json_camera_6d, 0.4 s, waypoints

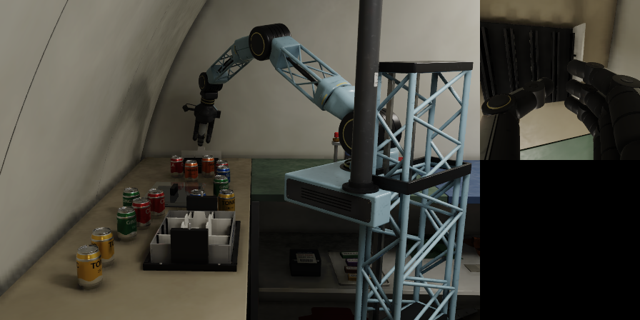R -174 -94 2215, -18 86 49, 6 -48 87, 16, tips 0 -21 176, 30 18 178, 0 19 178, -30 19 178. Base. Camera 1362, 0 -98 -22
{"arm": {"position": [-0.174, -0.094, 2.215], "rotation": [-0.982, -0.186, -0.041, 0.056, -0.484, 0.873], "gripper": 0.016, "thumb": [0.000, -0.021, 0.176], "index": [0.030, 0.018, 0.178], "middle": [0.000, 0.019, 0.178], "ring": [-0.030, 0.019, 0.178]}, "base": [0.000, 0.000, 0.000]}

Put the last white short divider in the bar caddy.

{"arm": {"position": [-0.179, -0.103, 2.278], "rotation": [-0.979, -0.198, -0.048, 0.060, -0.504, 0.862], "gripper": 0.016, "thumb": [0.000, -0.021, 0.176], "index": [0.030, 0.018, 0.178], "middle": [0.000, 0.018, 0.178], "ring": [-0.030, 0.019, 0.178]}, "base": [0.000, 0.000, 0.000]}
